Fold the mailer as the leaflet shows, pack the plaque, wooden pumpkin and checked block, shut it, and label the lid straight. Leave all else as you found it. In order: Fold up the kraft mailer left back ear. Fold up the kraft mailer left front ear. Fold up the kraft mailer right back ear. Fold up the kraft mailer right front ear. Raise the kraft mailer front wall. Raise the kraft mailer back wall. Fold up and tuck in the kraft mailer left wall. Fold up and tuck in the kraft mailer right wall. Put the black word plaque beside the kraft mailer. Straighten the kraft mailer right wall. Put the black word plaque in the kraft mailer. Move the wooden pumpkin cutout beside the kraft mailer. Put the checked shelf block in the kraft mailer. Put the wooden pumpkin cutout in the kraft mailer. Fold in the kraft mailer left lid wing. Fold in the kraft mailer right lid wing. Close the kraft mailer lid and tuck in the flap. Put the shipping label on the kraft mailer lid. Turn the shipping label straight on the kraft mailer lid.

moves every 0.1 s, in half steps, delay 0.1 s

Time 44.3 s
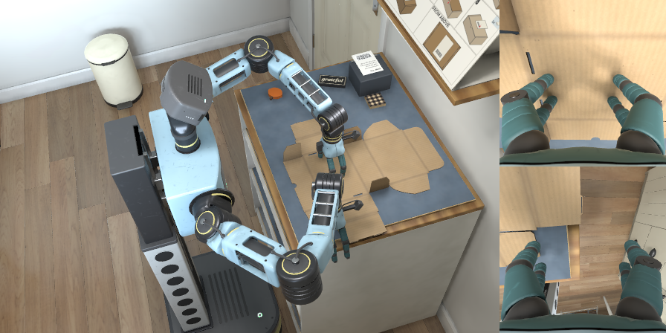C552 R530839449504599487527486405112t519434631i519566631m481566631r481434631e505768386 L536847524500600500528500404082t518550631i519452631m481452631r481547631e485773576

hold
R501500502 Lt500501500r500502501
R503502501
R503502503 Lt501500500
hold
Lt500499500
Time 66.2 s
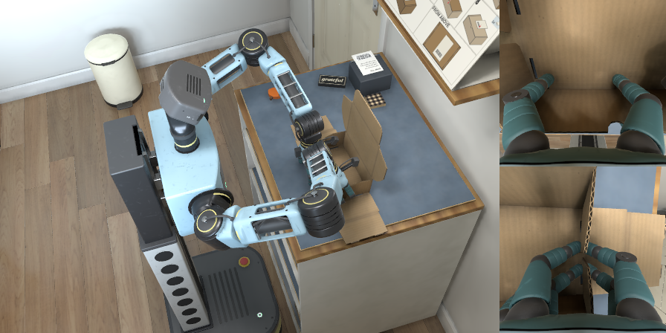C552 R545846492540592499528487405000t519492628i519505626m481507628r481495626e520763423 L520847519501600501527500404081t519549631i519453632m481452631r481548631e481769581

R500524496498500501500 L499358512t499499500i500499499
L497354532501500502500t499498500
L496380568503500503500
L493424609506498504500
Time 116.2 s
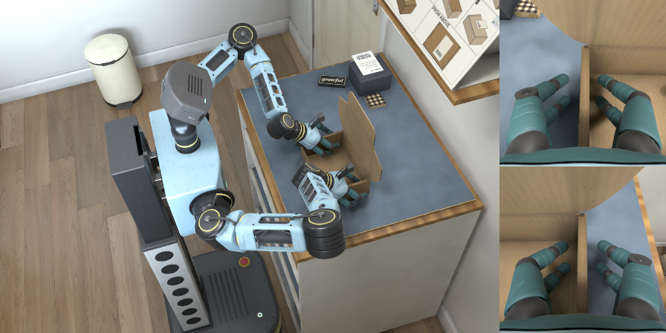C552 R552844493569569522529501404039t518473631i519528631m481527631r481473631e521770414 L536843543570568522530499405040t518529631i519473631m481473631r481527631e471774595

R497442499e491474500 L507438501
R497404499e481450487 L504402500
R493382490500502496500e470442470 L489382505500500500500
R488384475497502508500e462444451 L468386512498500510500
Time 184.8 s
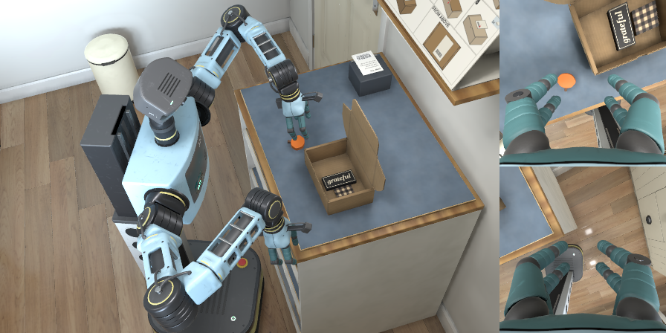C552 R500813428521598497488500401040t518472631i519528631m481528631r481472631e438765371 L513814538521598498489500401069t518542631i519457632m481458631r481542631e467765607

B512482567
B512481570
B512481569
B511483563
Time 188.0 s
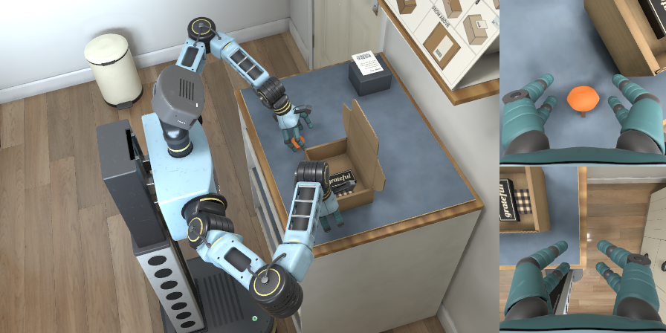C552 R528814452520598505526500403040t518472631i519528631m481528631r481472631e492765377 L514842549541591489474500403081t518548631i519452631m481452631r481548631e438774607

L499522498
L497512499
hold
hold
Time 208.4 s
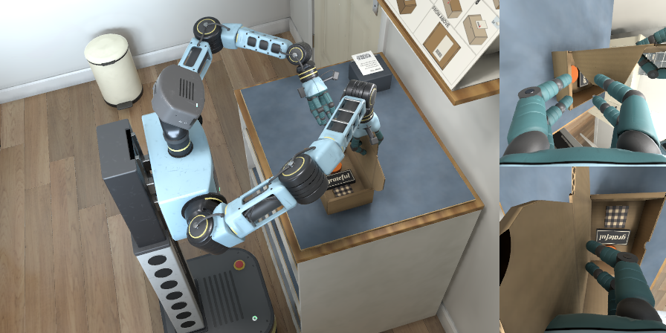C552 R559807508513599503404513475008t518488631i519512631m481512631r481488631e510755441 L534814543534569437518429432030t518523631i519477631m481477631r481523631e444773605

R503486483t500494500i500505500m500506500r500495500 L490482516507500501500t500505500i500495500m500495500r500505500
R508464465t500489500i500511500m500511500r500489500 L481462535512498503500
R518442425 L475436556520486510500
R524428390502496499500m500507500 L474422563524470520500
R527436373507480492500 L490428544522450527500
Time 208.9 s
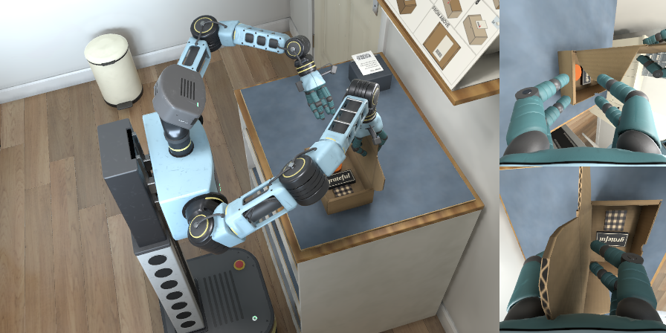C552 R561803503513599503404513475025t518479631i519520631m481520631r481480631e510753438 L532810549534573441521433429039t518528631i519473631m481473631r481527631e441771605

R526456375516460486500 L510446522516436530500e513440476
R523482397521442479500 L528462503512426532500
R516502420524430476500 L534472493511422533500
R512512435528426474500 L533474491510420531500
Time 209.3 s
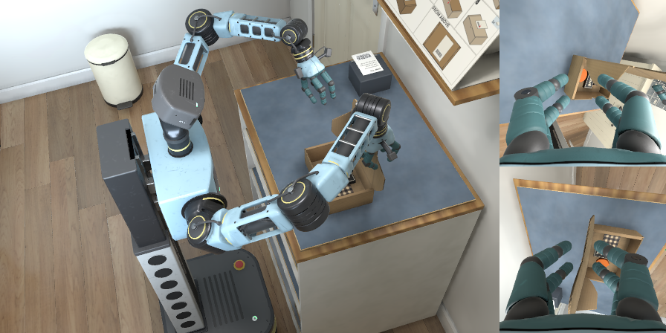C552 R565795485518598513411521460030t518477631i519523631m481523631r481477631e509751417 L532801554536584459552446434040t518528631i519472631m481472631r481528631e441763603

R509516443528424474500 L533474491510420531500
R509518447529424473500 L533474491510420531500
R511518447529422471500 L535474490508420532500e563442418
R512520446529422471500e483562431 L537474489509420529500
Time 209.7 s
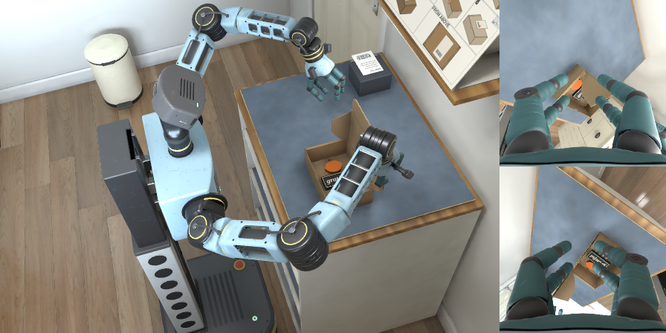C552 R567797476521591536439541432030t518477631i519523631m481523631r481477631e507759398 L538797554533592480584461462040t518528631i519472631m481472631r481528631e449753594

R512520446529422471500 L539476489509420529500
R511518448529424471500 L541478474509422529500
R511522453529424471500 L543484451508428527500
R505542478528430474500 L543500412507448519500
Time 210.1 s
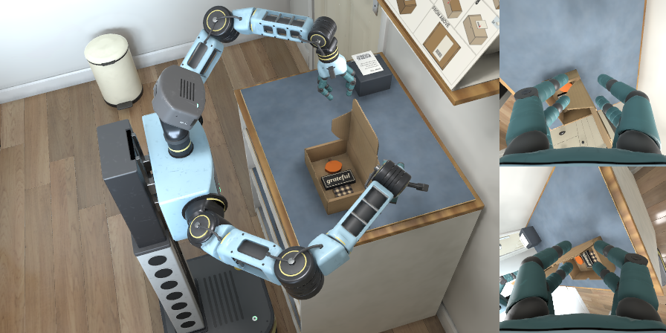C552 R570800467514581558479559422030t518477631i519523631m481523631r481477631e504769387 L545793552522598496598478503040t518528631i519472631m481472631r481528631e460745579

R497562508523438478500 L542516377505470511500
R488566532517458483500 L538538354
R485558544 L535554356
R486544542 L526554380
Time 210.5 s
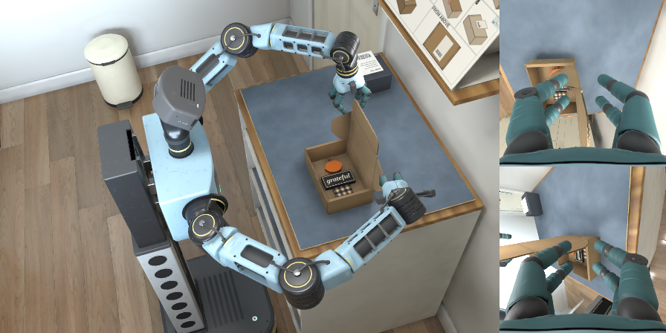C552 R570808466500571570514570430030t518477631i519523631m481523631r481477631e505777387 L552795536512599504596487525040t518528631i519472631m481472631r481528631e473747560

R487532535 L518548410497500499500
R490518522 L509540447
L502536475
L498530492
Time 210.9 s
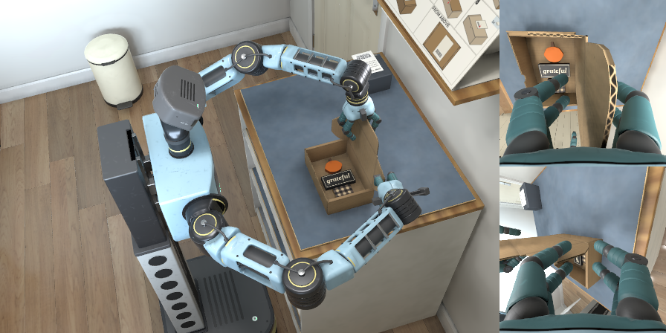C552 R568814472499570572517571432030t518477631i519523631m481523631r481477631e507780388 L556803519512599504596488525040t518528631i519472631m481472631r481528631e479753549

L497524499
L498516501
hold
L497508503
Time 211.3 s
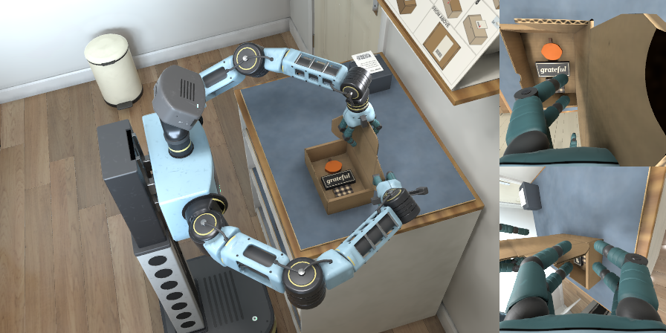C552 R568815473499570572517571432030t518477631i519523631m481523631r481477631e507780388 L557807518512599503596487525040t518528631i519472631m481472631r481528631e480754549

R499500503
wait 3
R499498503
R500498504
hold
R498498505
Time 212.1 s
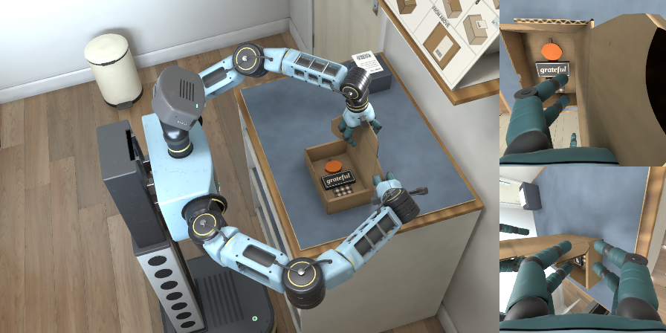C552 R568815473499570572517571432030t518477631i519523631m481523631r481477631e507780388 L557807518513599503596487525040t518528631i519472631m481472631r481528631e480754549

hold
hold
hold
Lt500493500i500506500m500506500r500494500
Lt500487500i500512500m500512500r500488500
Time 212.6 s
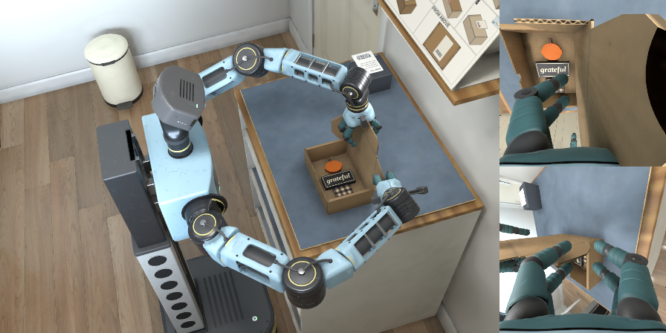C552 R568814473499570572517571432030t518477631i519523631m481523631r481477631e507780388 L557807518513599503596487525040t518528631i519472631m481472631r481528631e480754549

Lt500487500i500512500m500512500r500488500
Lt500494500i500511500m500511500r500489500
Lt500495500i500505500m500505500r500495500
Lt500498500i500501500m500501500r500499500
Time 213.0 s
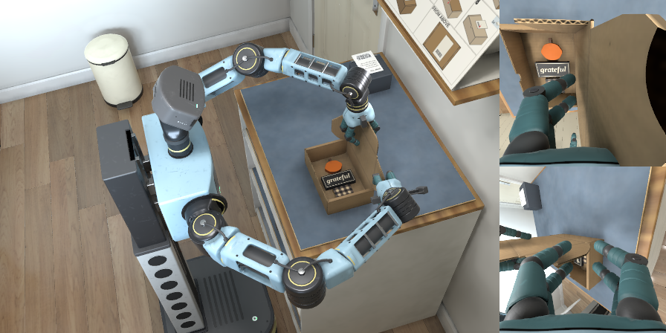C552 R568814473499570572517571432030t518477631i519523631m481523631r481477631e507780388 L557807518513599503596487525016t518515631i519484631m481484631r481516631e480754549

Lt500494498i500506498m500506498r500494498
Lt500499500i500501500m500501500r500499500
R496498502 Lt500496498i500506498m500505498r500495498
R481498498500498500500 Lt500494498i500509497m500508497r500492497
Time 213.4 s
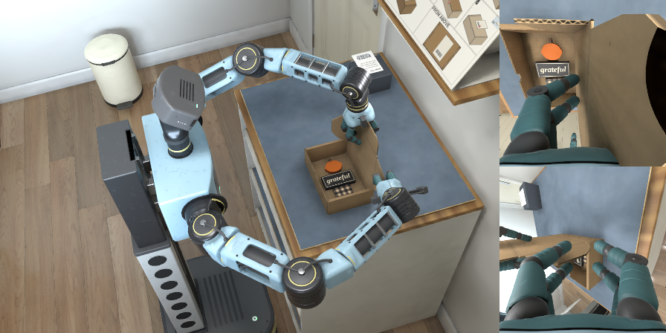C552 R568814473499570572517571432030t518477631i519523631m481523631r481477631e507780388 L557807518513599503596487525007t518511631i519488630m481488630r481512630e480754549

R462500494 Lt500501501i500499501m500500501r500500501
R444500493e473496466
R435500497 Lm500496502r500504502
R431498508 Lr500502501
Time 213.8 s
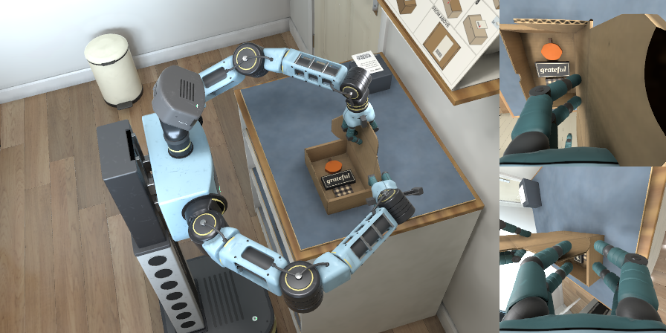C552 R564814472499570572518571432030t518477631i519523631m481523631r481477631e504780385 L557807518513599503596487525005t518511631i519490631m481490630r481510630e480754549

R432498520 Lr500501500
R441498539
R450500554
R465500567t500498500
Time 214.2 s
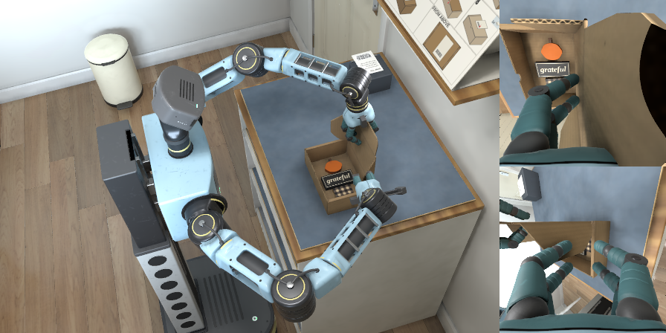C552 R553814474499570572518571432029t519478631i519523631m481523631r481477631e500779380 L556807518513599503596487525009t518512632i519488631m481488631r481512631e480754549

R479500574
R497500574
R513500571t500497500
R525500559t500496500
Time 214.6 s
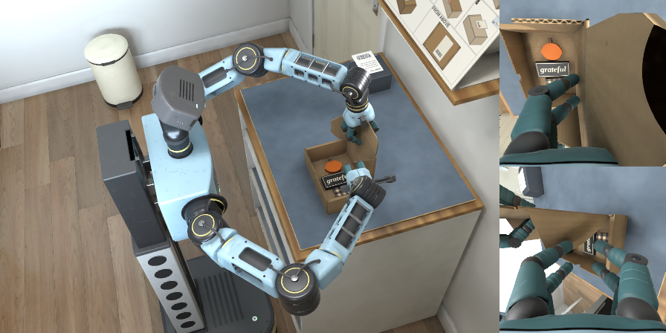C552 R549814485499570572518571432028t519479631i519523631m481523631r481477631e504778385 L557807518513599503596487525009t518512632i519488631m481488631r481512631e480754549

R528498546e531492547
R523498531e520490535
R516498519t500497501
R510500511
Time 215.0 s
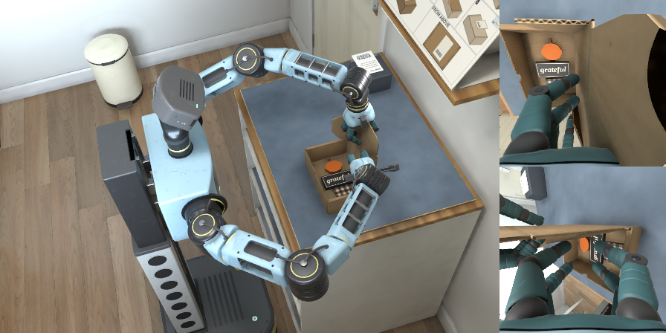C552 R553814493498570572518571432030t519477630i519523631m481523631r481477631e509777392 L557807518513599503596487525009t518512632i519488631m481488631r481512631e480754549

hold
hold
R497500499t500499501
R479500479t500500501
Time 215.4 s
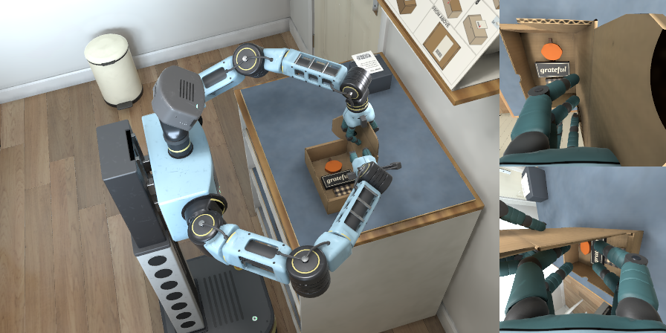C552 R555814494498570572518571432031t519476631i519523631m481523631r481477631e510776393 L556807518512599503596487525009t518512632i519488631m481488631r481512631e480754549

R462500456
R462498432
R475500417t500501500
R498500415t500501500
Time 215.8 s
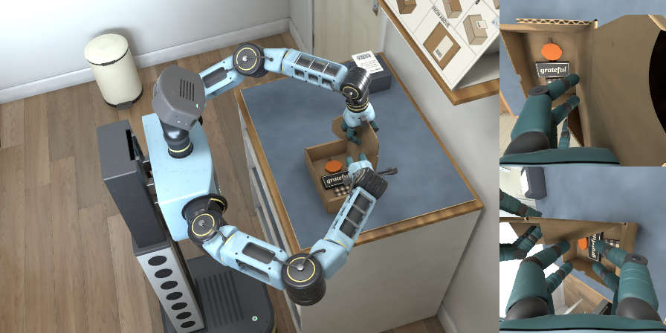C552 R551814488499569572518571432032t518475632i519523631m481523631r481477631e506777387 L556807518512599503596487525009t518512632i519488631m481488631r481512631e480754549

R517500424
R519500447t500501499
hold
hold
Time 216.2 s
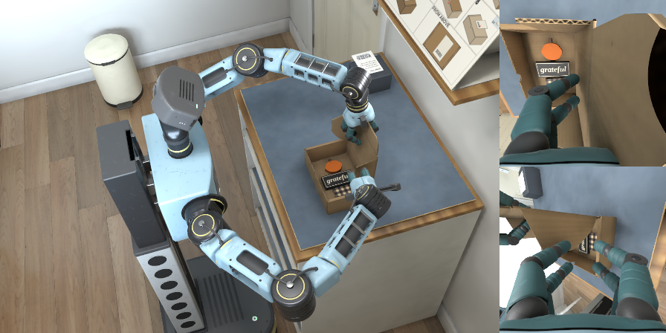C552 R552814476499569572518571432030t518476632i519523631m481523631r481477631e500779380 L556807518513599503596487525009t518512632i519488631m481488631r481512631e480754549

hold
hold
hold
L498500501
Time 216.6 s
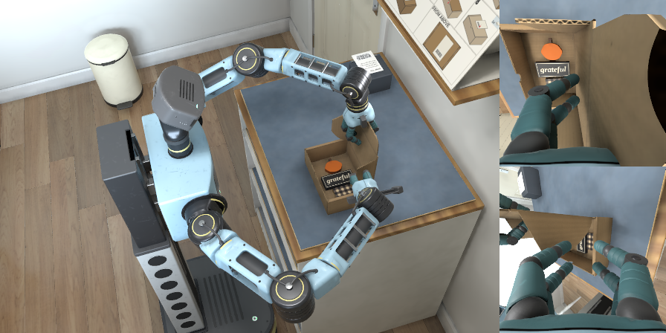C552 R552814474498570572518571432030t518477631i519523631m481523631r481477631e500780380 L557807518513599503596487525009t518512632i519488631m481488631r481512631e480754549

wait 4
L496498502
hold
hold
hold
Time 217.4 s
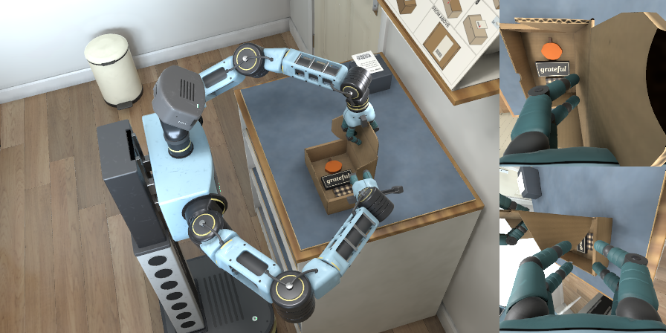C552 R552814474498570572518571432030t518477631i519523631m481523631r481477631e500780380 L557807517512599503596487525009t518512632i519488631m481488631r481512631e480754549

R490502502493502494500t500501500i500499500m500499500r500501500 L496500502t500504500i500496500m500496500r500504500
R482506504485506487500t500504499i500493498m500493498r500507498 L496496502
R471510505476508480500t500503500i500497500m500497500r500503500 L496478502501500497500
R463512506471510476500t500505499i500492498m500492498r500508498 L495450503503500492500
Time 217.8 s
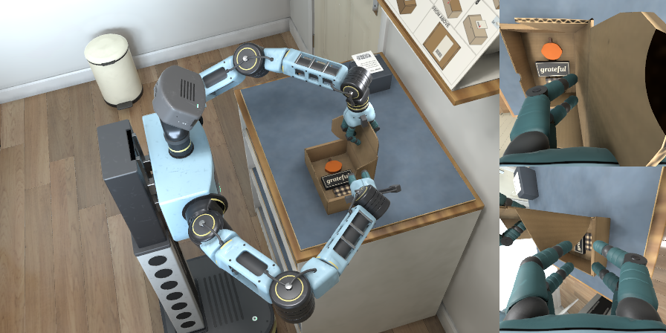C552 R551815475502573569519567428025t518479630i519520630m481520630r481480630e499779379 L557806518512599503596487525015t518515632i519485631m481485631r481515631e480754549

R461512507469510475500t500499501i500501501m500501501r500499501 L495412503503500488500
R460512508468512473500t500503499i500494498m500494498r500506498 L493386503504500485500
R460514510468512473500t500499501i500503501m500503501r500497501 L492394502503500488500
R463516511467512471500 L494422501
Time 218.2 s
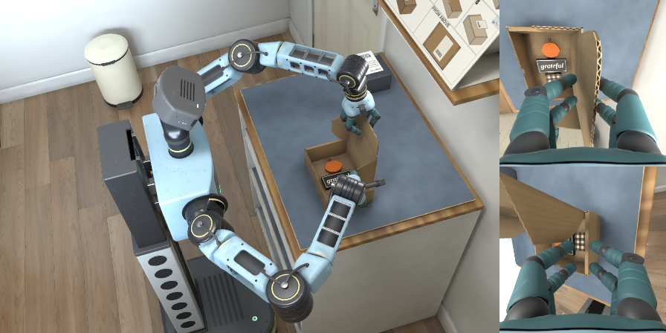C552 R546818475517582554523550417019t518481630i519517630m481516630r481483630e498776379 L557793518519598505595481525016t518516632i519484631m481484631r481516631e478750548

R469520514467510471500 L496456502
R477524522467508471500 L498480501501500497500
R487532528468506473500e538466557
R493542532468506473500 L496498502
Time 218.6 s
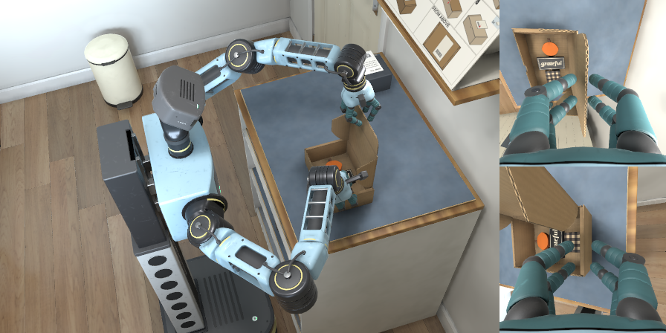C552 R542821477533587537524530408023t518480631i519520631m481519631r481480631e501772382 L556785518521598506594478525016t518516632i519484631m481484631r481516631e476747545

R496566529472504478500
R498586523481502482500
R497584512489502490500
R496566506495500494500
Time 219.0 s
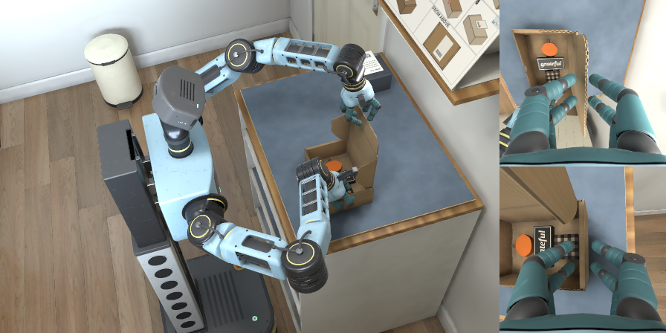C552 R542832481544586524525514404023t518480631i519520631m481520631r481480631e507769393 L556785518521597506594478525016t518516632i519484631m481484631r481516631e476747545

R495538503
hold
R496506502
hold
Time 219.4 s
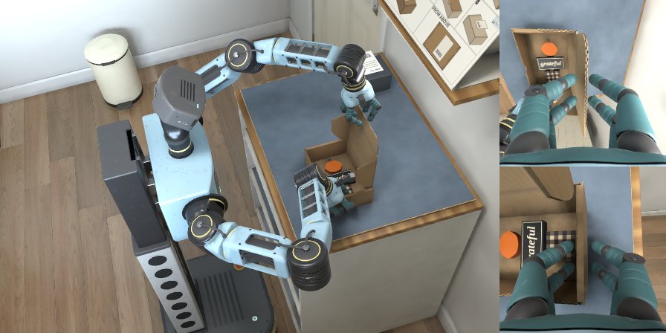C552 R541839481546586523525512404023t518480631i519520631m481520631r481480631e510772396 L556785518521597506594478525016t518516632i519484631m481484631r481516631e476747546

hold
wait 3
R497498499 L494500505
hold
hold
